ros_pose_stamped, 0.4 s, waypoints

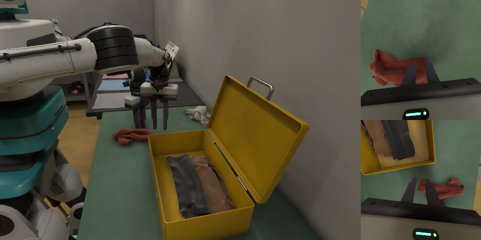R 472 26 112, 0 0 -100, -96 28 0, 28. L 395 205 14, 0 0 -100, 69 72 0, 25. Base. Camera 398 -687 511, 19 87 -46, 98 -20 3
right_pose: {position: {x: 0.4717, y: 0.0258, z: 0.1120}, orientation: {x: 0.601, y: -0.799, z: -0.002, w: 0.001}}
right_gripper: {position: 0.0282}
left_pose: {position: {x: 0.3953, y: 0.2052, z: 0.0137}, orientation: {x: -0.374, y: -0.928, z: -0.001, w: 0.001}}
left_gripper: {position: 0.0247}
base: {forward: 0.0000, left: 0.0000, turn_left: 0.000}

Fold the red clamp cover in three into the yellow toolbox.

right_pose: {position: {x: 0.4721, y: 0.0262, z: 0.1117}, orientation: {x: 0.601, y: -0.799, z: -0.002, w: 0.001}}
left_pose: {position: {x: 0.3931, y: 0.2041, z: 0.0117}, orientation: {x: -0.374, y: -0.927, z: -0.001, w: 0.000}}
left_gripper: {position: 0.0180}
